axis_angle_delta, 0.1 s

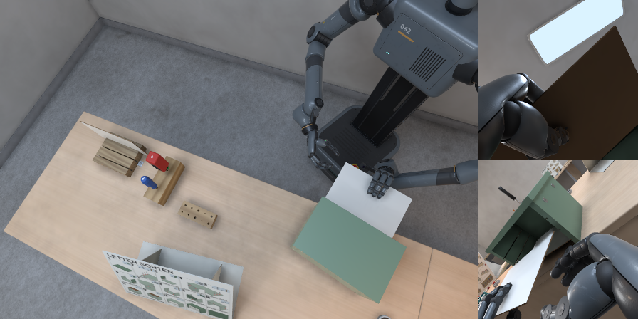R 455 58 75, -31 94 -13, 94 28 -17, 36, tips 17 21 124, 26 73 125, 6 73 124, -15 73 121. L 441 242 79, 95 29 12, 7 17 -98, 0, tips 17 -42 122, 24 -55 125, 6 -53 124, -13 -51 120. Base. Camera 886 170 1094, -14 -32 -94, -78 61 -9

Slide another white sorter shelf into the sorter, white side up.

right position: 0.0 0.0 0.3; rotation: 0.97 -0.13 0.21 0.1
left position: 0.1 -0.1 -0.8; rotation: -0.19 0.97 0.15 0.4; thumb: 0.5 -3.5 -2.0; index: -0.3 3.2 -2.0; middle: 0.0 1.2 -0.7; ring: 0.1 0.7 -0.4
base: 0.0 0.0 0.0
